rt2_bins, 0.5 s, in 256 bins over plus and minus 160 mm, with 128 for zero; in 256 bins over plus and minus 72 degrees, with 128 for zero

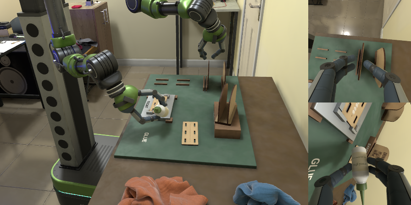R 535 -434 92, 81 32 -49, 27 53 80, 32, tips 0 -24 145, 12 24 146, -12 25 146. L 668 -55 152, -16 39 -91, 99 12 -12, 18, tips 0 18 146, 12 -17 147, -12 -17 147. Base. Camera 737 -1186 561, -24 84 -49, 97 25 -5

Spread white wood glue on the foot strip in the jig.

0 126 102 121 63 127 153 220 128 128 128 128 128 128 128 128 128 128 128 128 128 128 128 219 128 128 128 128 128 128 128 128 128 128 128 128
